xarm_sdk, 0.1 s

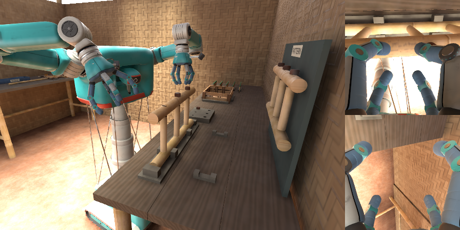R 467 -405 301, 55 12 -83, 72 -57 40, 99, tips 0 -56 123, 57 0 123, 0 57 123, -57 0 123. L 453 -11 297, 12 -10 -99, 82 -55 16, 46, tips 0 30 123, 29 0 123, 0 -30 123, -29 0 123. Base. Camera 878 -755 449, -51 79 -34, 84 55 2
right.set_servo_cartesian([466.6, -404.6, 301.3, 154.3, -23.6, 62.4])
right.set_gripper_position(671)
right.move_thumb(0.0, -56.4, 123.0)
right.move_index(56.5, 0.0, 123.3)
right.move_middle(0.0, 56.5, 123.2)
right.move_ring(-56.8, 0.0, 123.2)
left.set_servo_cartesian([452.7, -11.3, 297.3, 170.9, 1.0, 56.2])
left.set_gripper_position(309)
left.move_thumb(0.0, 29.7, 122.9)
left.move_index(29.5, 0.0, 123.0)
left.move_middle(0.0, -29.5, 123.1)
left.move_ring(-29.5, 0.0, 123.0)
base.move(0.0, 0.0, 0.0)

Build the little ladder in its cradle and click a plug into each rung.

right.set_servo_cartesian([466.4, -404.9, 301.2, 154.2, -23.6, 62.4])
right.set_gripper_position(675)
right.move_thumb(0.0, -57.1, 123.6)
right.move_index(56.9, 0.0, 123.2)
right.move_middle(0.0, 56.6, 123.1)
right.move_ring(-57.1, 0.0, 123.7)
left.set_servo_cartesian([440.9, 40.3, 298.0, 163.1, 1.9, 56.0])
left.set_gripper_position(313)
left.move_thumb(0.0, 30.0, 122.6)
left.move_index(30.1, 0.0, 122.7)
left.move_middle(0.0, -30.1, 122.8)
left.move_ring(-30.5, 0.0, 122.8)
